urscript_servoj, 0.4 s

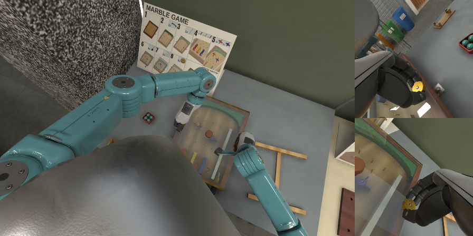R joints 20 26 -49 114 -2 -84 60, 416 -133 72, 0 1 -100, 99 -12 -1, 18, tips 14 29 124, 24 63 125, 5 62 124. L joints 67 7 -87 49 92 -102 -144, 420 109 72, 0 -1 -100, 99 -12 0, 19, tips 15 -29 124, 24 -62 125, 6 -62 125. Torso joints 395. Base. Camera 138 16 808, 37 15 -92, 41 -91 1
servoj([0.3508, 0.4598, -0.8597, 1.9839, -0.0321, -1.4689, 1.0517]) # right
rq_move(206) # right
set_thumb([0.014, 0.029, 0.124]) # right
set_index([0.024, 0.063, 0.125]) # right
set_middle([0.005, 0.062, 0.124]) # right
servoj([1.1719, 0.1233, -1.5194, 0.8607, 1.6058, -1.7852, -2.5048]) # left
rq_move(205) # left
set_thumb([0.015, -0.029, 0.124]) # left
set_index([0.024, -0.062, 0.125]) # left
set_middle([0.006, -0.062, 0.125]) # left
set_torso([0.395])
set_base([0.000, 0.000, 0.0000])

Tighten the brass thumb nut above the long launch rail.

servoj([0.3310, 0.2259, -0.8137, 1.8600, -0.3019, -1.7745, 1.3504]) # right
rq_move(245) # right
set_thumb([0.018, 0.049, 0.118]) # right
set_index([0.022, 0.054, 0.122]) # right
set_middle([0.006, 0.055, 0.122]) # right
servoj([1.2181, 0.0622, -1.6792, 0.9387, 1.4902, -1.8397, -2.8247]) # left
rq_move(245) # left
set_thumb([0.018, -0.049, 0.118]) # left
set_index([0.023, -0.054, 0.122]) # left
set_middle([0.006, -0.054, 0.121]) # left
set_torso([0.396])
set_base([0.000, 0.000, 0.0002])
